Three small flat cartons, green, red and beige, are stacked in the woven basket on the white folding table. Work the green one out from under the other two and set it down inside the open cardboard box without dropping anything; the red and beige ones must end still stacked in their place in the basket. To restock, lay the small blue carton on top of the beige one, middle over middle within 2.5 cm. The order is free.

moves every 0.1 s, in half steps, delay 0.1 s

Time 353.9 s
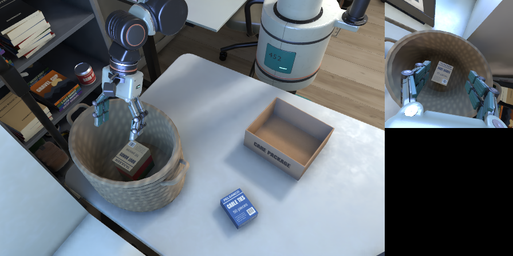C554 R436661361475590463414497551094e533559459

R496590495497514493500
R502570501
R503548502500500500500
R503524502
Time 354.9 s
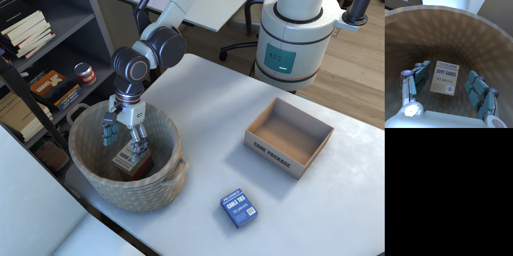C554 R435678360476590464417500556094e528567455

R501494503
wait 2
R502496501
hold
R503506499
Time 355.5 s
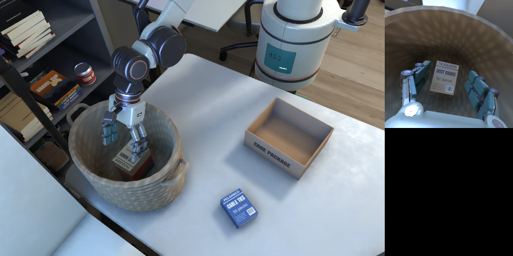C554 R435678360476590464417500556094e528567455

R502522497
R502540492
R502556492500502500500
R503560495
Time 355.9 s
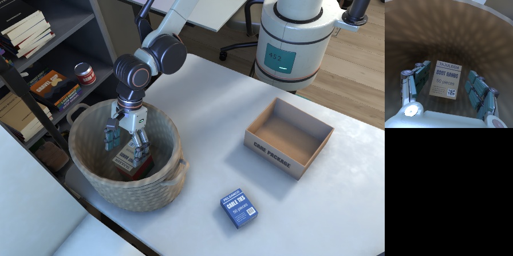C554 R436687359475590464417500556094e526572452

R503550499
R503538502
R502526501
R502514501
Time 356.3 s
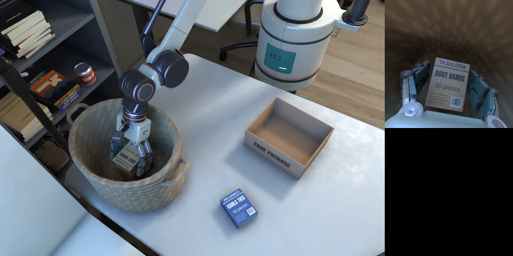C554 R436697359475590464418500557094e523577449

R502504501
hold
R502496501500500500474
hold
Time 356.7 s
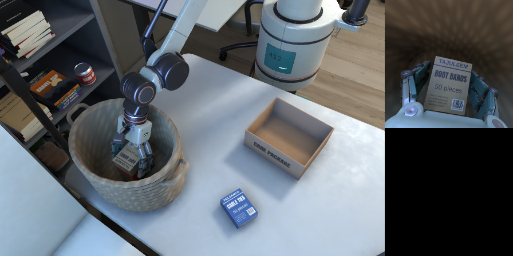C554 R436698359475590464418500557094e523578449

hold
hold
hold
hold
R500474500
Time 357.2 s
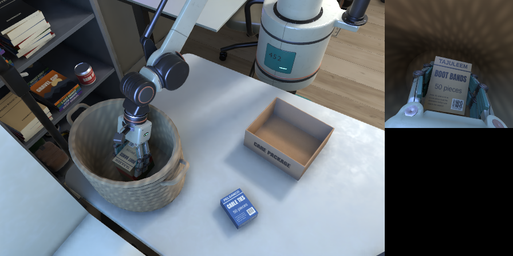C554 R436698359475590464418500557070e523577449

R500446500
R502416504
R502396504
R502388501
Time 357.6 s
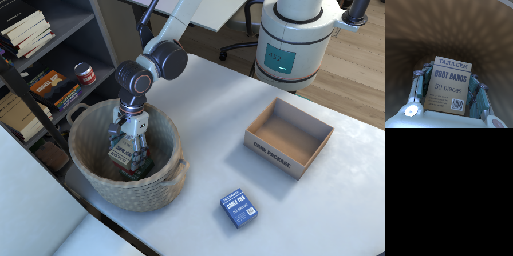C554 R436681359475590464418500557070e527569453

R501388503
R506390513500498500500
R513394529499496502500
R523410554499494502500
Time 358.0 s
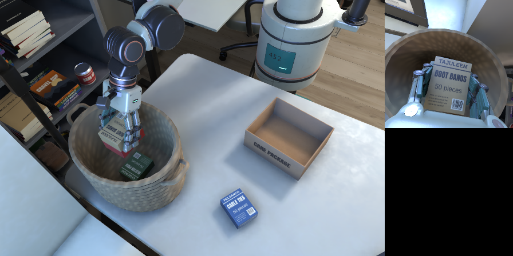C554 R437661361476590464417500556070e532561458

R530432577500494500500
R533454591498492499500
R536474597498492499500
R540490602500492500500
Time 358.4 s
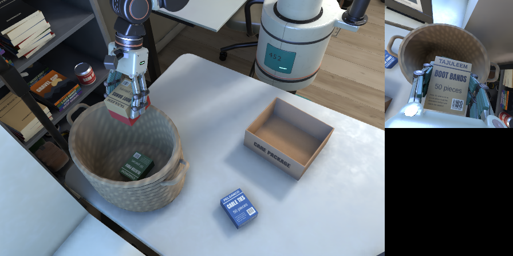C554 R444647381478590462414501551070e544545474

R540500602502490501500
R540514600500490500500
R539532597501492498500
R534552586501492498500
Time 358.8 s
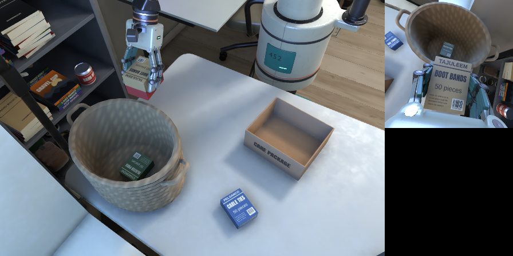C554 R453651402480590460410500545070e551538485

R527572571501494498500
R518590547503496499500
R510600525
R505606510
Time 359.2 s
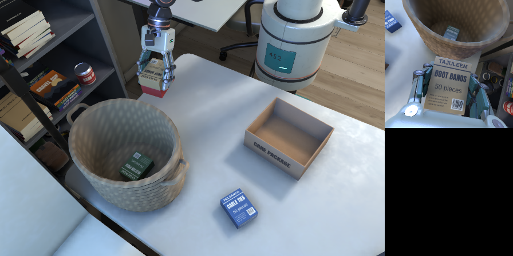C554 R457667413482590460409500541070e548539485

R502606504
R502602501
R503594502
R503574502
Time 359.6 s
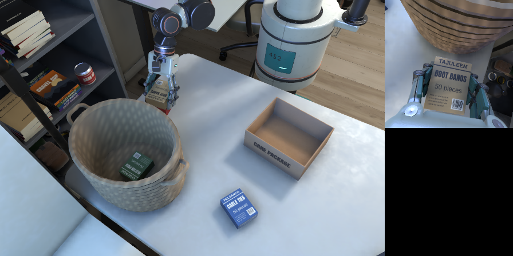C554 R457692413482590460409500541070e533550477

R503550502
R503524502
hold
hold
